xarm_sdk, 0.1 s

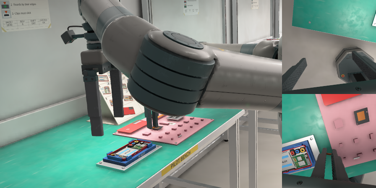R 565 -204 67, 0 0 -100, -70 -71 0, 15. L 529 321 246, 0 0 -100, 0 -100 0, 128. Camera 233 1052 476, 27 -94 -22, -96 -27 -7
right.set_servo_cartesian([564.9, -204.0, 66.7, 179.8, 0.1, -44.6])
right.set_gripper_position(97)
left.set_servo_cartesian([528.6, 320.7, 246.4, -179.9, 0.1, 0.0])
left.set_gripper_position(850)

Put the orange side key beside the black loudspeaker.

right.set_servo_cartesian([575.8, -132.1, 66.7, 180.2, 0.3, -34.2])
right.set_gripper_position(72)
left.set_servo_cartesian([528.7, 321.1, 246.2, -180.0, 0.2, 0.1])
